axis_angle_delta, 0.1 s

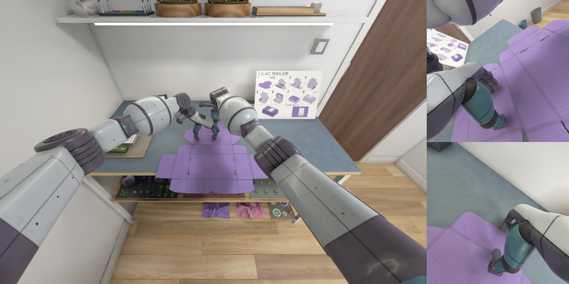R 979 -10 828, -15 -1 -99, 99 1 -15, 33, tips 25 24 133, 23 100 137, 8 55 93. L 838 45 843, 0 0 -100, -9 100 0, 71, tips 21 -11 153, 30 -102 155, 6 -103 154. Base. Head 0 45. Camera 191 0 1448, 71 0 -70, 0 -100 0

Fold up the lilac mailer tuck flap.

right position: 0.0 0.0 0.0; rotation: -0.11 0.99 -0.10 0.9; gripper: 1.8; thumb: 0.0 -0.1 0.0; index: 0.2 -1.7 -0.3; middle: 0.0 0.0 0.0
left position: 0.0 0.2 -2.2; rotation: 0.94 -0.13 0.32 0.4; gripper: 6.9; thumb: 0.0 -0.4 0.0; index: -0.1 -0.2 0.0; middle: 0.0 -0.3 0.1
base: 0.0 0.0 0.0
head: -0.1 0.0
